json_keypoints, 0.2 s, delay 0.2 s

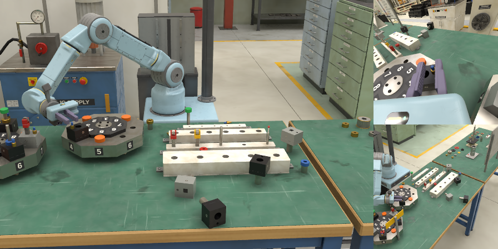R 558 -324 134, 72 68 -12, 69 -72 1, 21. Base. Camera 1801 0 655, -92 4 -40, 5 100 0
{"arm": {"points": [471.2, -405.7, 148.1, 543.5, -308.8, 134.0, 571.8, -338.5, 134.3]}, "base": [0.0, 0.0, 0.000]}

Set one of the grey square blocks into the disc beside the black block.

{"arm": {"points": [506.9, -329.5, 204.6, 573.5, -227.2, 170.9, 621.0, -292.5, 163.9]}, "base": [0.0, 0.1, 0.000]}
